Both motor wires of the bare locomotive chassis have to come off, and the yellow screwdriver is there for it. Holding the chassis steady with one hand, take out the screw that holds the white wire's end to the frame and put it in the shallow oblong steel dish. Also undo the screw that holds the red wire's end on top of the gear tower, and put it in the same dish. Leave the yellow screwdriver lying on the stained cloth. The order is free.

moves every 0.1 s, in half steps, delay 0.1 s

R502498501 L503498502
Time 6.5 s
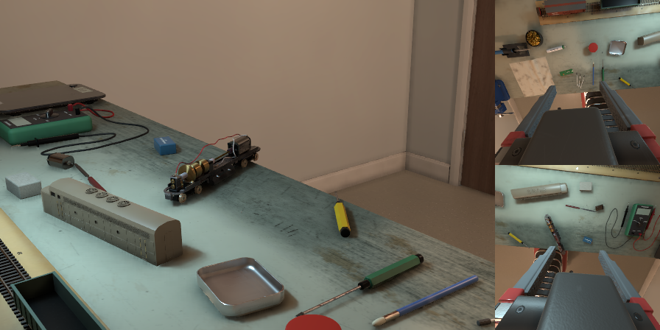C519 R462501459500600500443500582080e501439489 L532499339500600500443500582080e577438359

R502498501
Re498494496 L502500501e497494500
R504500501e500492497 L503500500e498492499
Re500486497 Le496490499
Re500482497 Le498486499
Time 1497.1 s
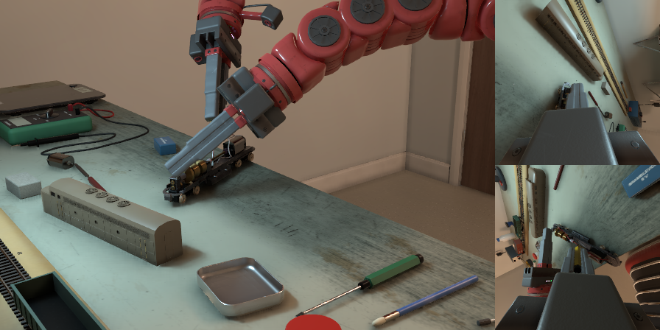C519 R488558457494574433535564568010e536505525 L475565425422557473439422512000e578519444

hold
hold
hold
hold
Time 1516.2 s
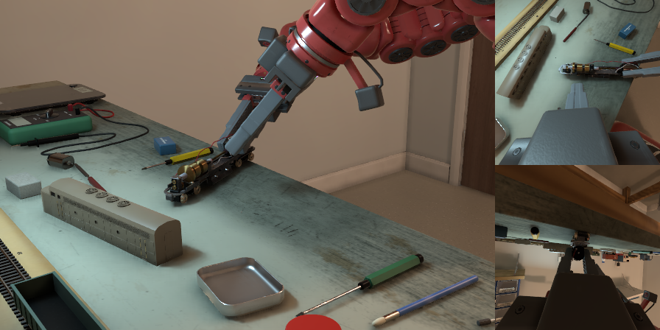C519 R493568457458542420589500454019e567540533 L494559428440577523534499594000e580527407

R503498500500500500507
hold
hold
R502496501
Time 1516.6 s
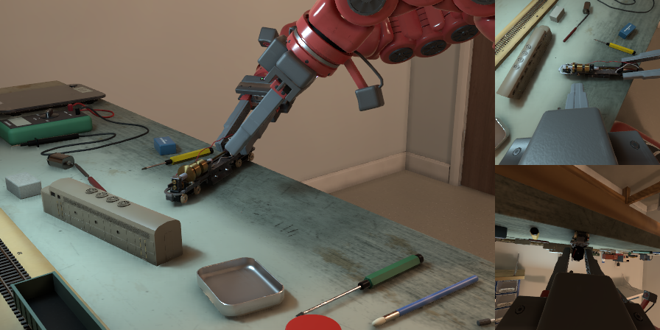C519 R493568457458543420589500454026e567540533 L494559428440577523534499594000e580527407

R501492498
R501490498
R501492498
hold
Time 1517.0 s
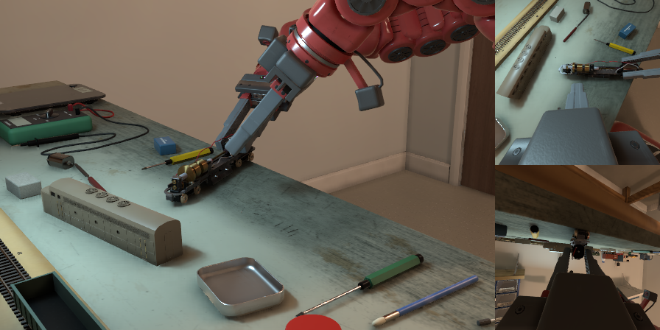C519 R493567457458543420589500454026e567539533 L494559428440577523534499594000e580527407

hold
R503498500500500500474
hold
hold
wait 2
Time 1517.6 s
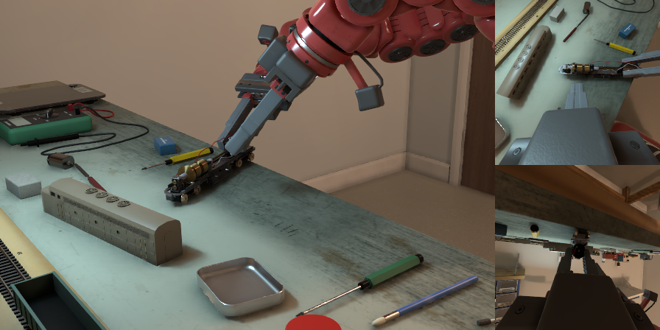C519 R493567457458543420589500454019e567539533 L494559428440577523534499594000e580527407

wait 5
R502494501
R502492501499500502500
R502488501
R503486500498500503500
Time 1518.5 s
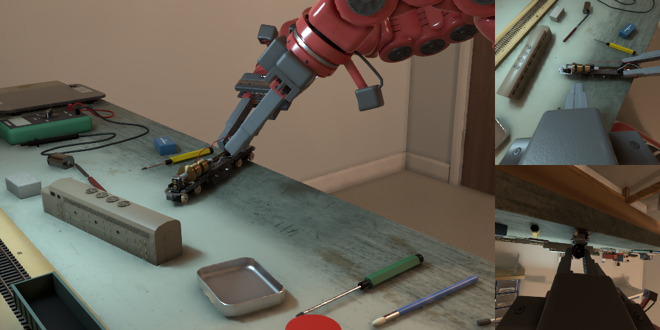C519 R493567457458543420589500454019e567539534 L494559428440577523534499594000e580527407

R503486500498500509500
R504490498503500515500e510498503
R505492497510500523500e515494504
R507494495513500528500e518492504
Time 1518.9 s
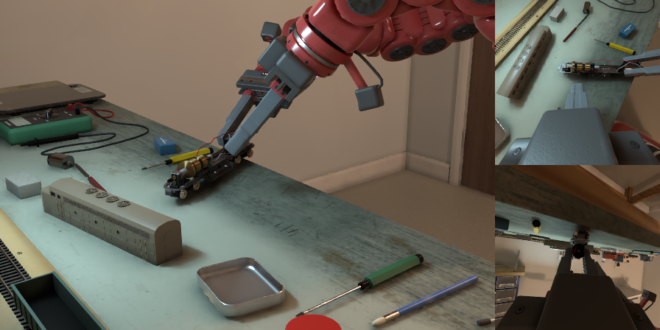C519 R493566457456542421588505454018e568539534 L494559428440577523534499594000e580527407

R507494495516500535500e522494502
R507496495517498536500
R505496497519498538500
R505496497519500538500
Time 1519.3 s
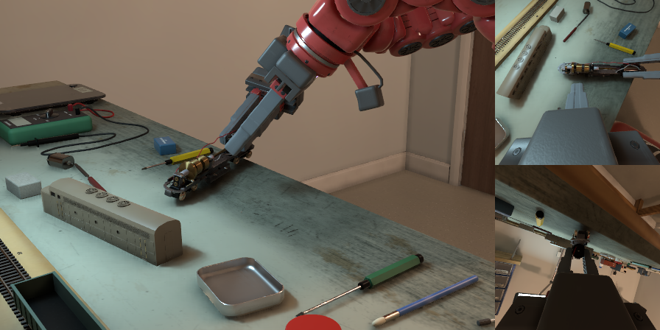C519 R493566457448541425586526455018e571537535 L494559428440577523534499594000e580527407

R507496495517500536500e523506493
R507496495516500535500e528516487
R505494497511498524500e520520485
hold
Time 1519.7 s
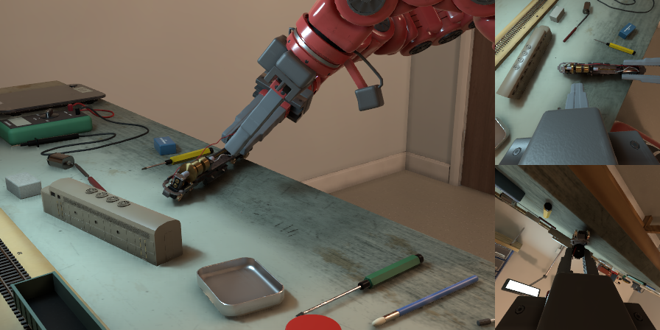C519 R494566456440537429578547459018e574536534 L494559428440577523534499594000e580527407

R503494500501500506500
R501494498498500503500
hold
hold
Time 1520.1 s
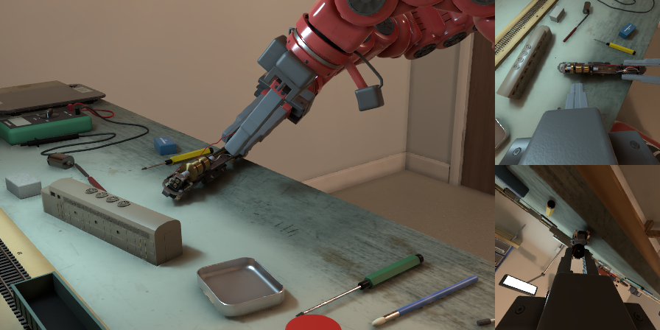C519 R494566456440537429577550460018e576538533 L494559428440577523534499594000e580527407

hold
hold
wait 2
R504494498
hold
